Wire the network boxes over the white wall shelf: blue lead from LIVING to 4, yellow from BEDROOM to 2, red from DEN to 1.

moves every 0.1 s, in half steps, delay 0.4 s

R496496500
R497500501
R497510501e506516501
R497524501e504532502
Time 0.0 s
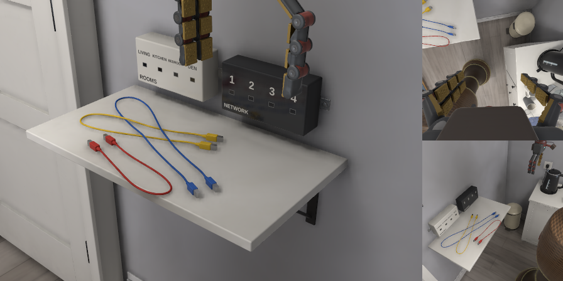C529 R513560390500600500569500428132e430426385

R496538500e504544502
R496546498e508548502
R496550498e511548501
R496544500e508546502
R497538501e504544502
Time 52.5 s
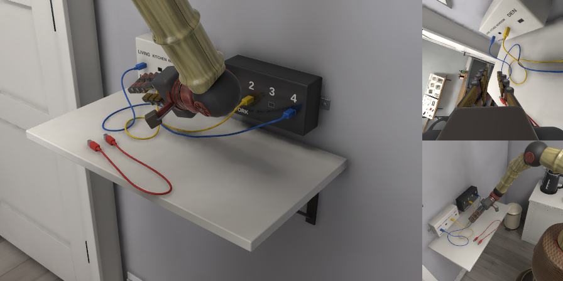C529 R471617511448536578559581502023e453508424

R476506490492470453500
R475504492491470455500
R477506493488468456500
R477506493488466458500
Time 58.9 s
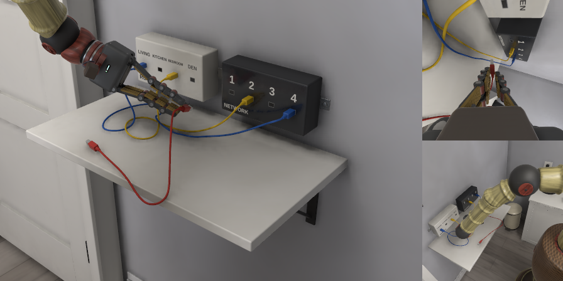C529 R487622507587542474545411507011e407512456

R542504523502502474500
R525502522
R511498510
hold
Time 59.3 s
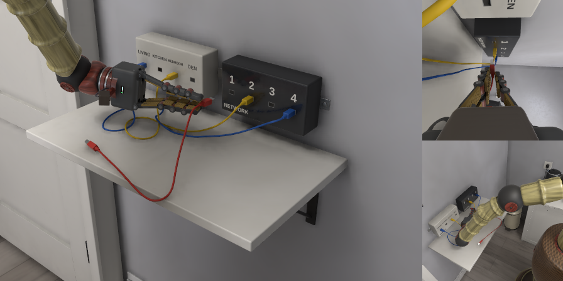C529 R498622508594508468509400502011e410532466

hold
hold
hold
hold
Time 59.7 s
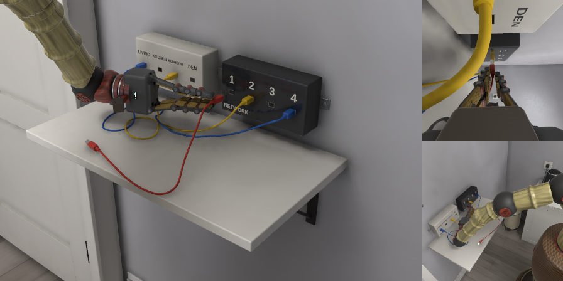C529 R503623512595501468501400502011e414542469

R500496496
hold
hold
hold
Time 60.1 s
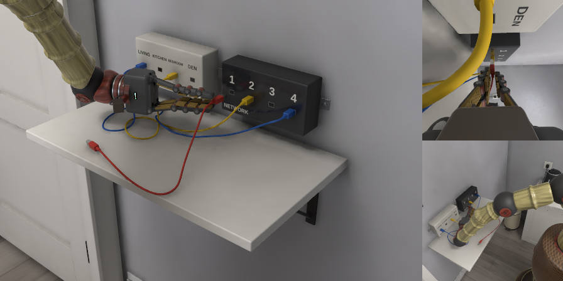C529 R503623512595501468502400502011e414542469

hold
hold
hold
hold
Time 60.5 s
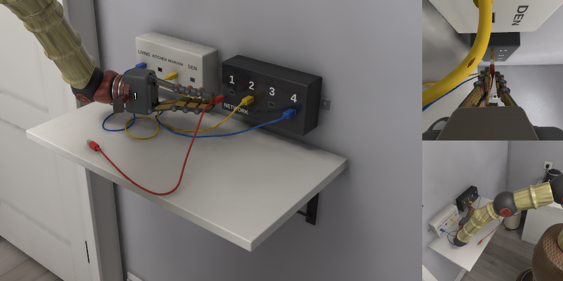C529 R503623512595501468502400502011e414542469

hold
hold
R508496506
R517496515501498498500
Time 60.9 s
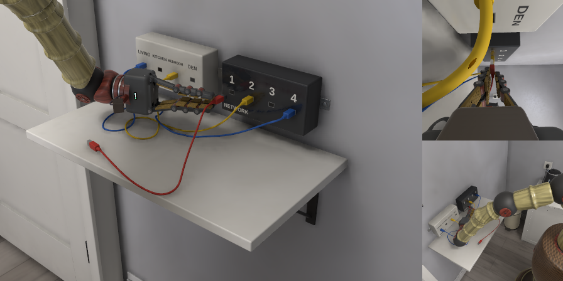C529 R503623512595501468502400502011e414542469

R517496515
R512496511
R509494509
R507496508
